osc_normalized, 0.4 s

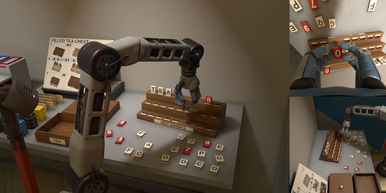R 747 -252 933, 17 10 -98, 22 97 14, 15, tips 18 -16 146, 18 15 146, -18 20 147, -18 -21 147. Base. Camera -333 -499 1510, 83 34 -44, 35 -94 -6

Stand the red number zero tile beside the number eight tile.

[0.388, -0.511, 0.052, -0.222, -0.404, 0.020, 0.76, 0.000, 0.000, 0.000, 0.000, 0.000, 0.000, 0.000, 0.000, 0.000, 0.000, 0.000, 0.000, 0.000, 0.000, 0.000]
